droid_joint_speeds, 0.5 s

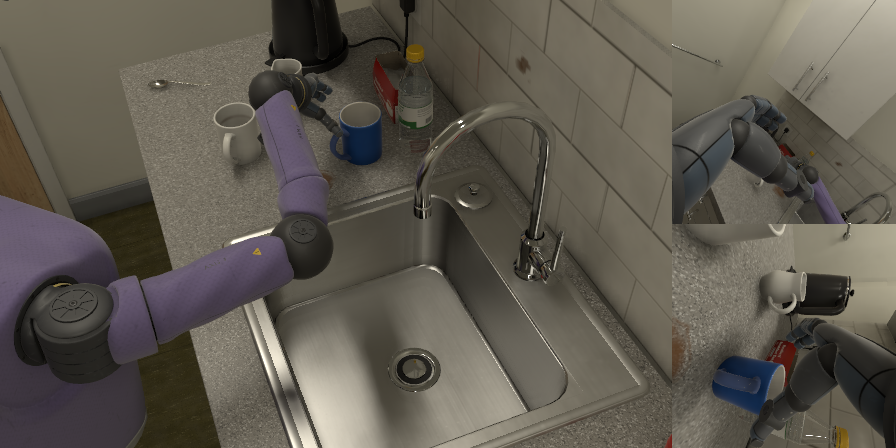R joints 94 41 -70 84 43 -67 -9, 717 -302 281, 43 -56 -71, 78 62 -1, 83, tips 17 -23 98, 26 102 100, 7 102 100. L joints 126 31 -44 128 67 -91 146, 366 35 626, 32 -92 -21, -95 -32 -6, 83, tips 17 11 104, 26 -92 107, 7 -92 107. Torso joints 255. Camera -290 -865 1147, 61 35 -71, 43 -90 -8

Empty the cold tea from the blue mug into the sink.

[-0.09, 0.00, -0.01, -0.22, 0.01, 0.23, -0.15, 0.00, 0.000, 0.009, 0.004, 0.000, -0.017, 0.006, 0.000, -0.013, 0.004, 0.00, 0.00, 0.00, 0.00, 0.00, 0.00, 0.00, 0.00, 0.000, 0.000, 0.000, 0.000, 0.000, 0.000, 0.000, 0.000, 0.000, 0.000]
